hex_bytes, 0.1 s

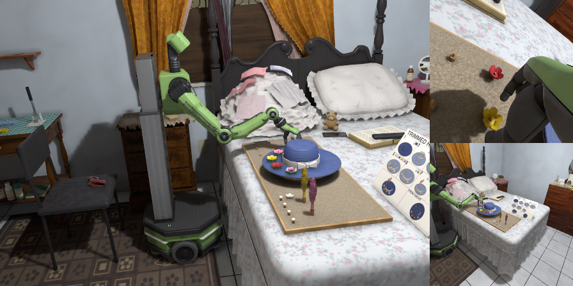R 382 810 1980, 5 100 -4, 99 -5 -15, 32, tips 15 14 124, 15 79 126, 7 43 74, -10 40 66. Base. Camera 872, -3 36 93, 100 7 0

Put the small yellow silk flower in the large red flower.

8037FD8338077FA7FFAA0800800800800800800800800800800800800800800800
